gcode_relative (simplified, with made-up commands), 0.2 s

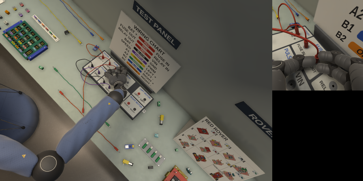R 941 -332 52, 36 71 -61, 91 -40 6, 2, tips 0 -16 159, 15 10 158, -15 7 158. Base. Camera 619 -747 1277, 28 17 -94, 83 -53 15

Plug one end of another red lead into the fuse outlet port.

G91 G1 X-0.4 Y0.5 Z-2.9 A-1.3 B0.5 C0.0 S0.0
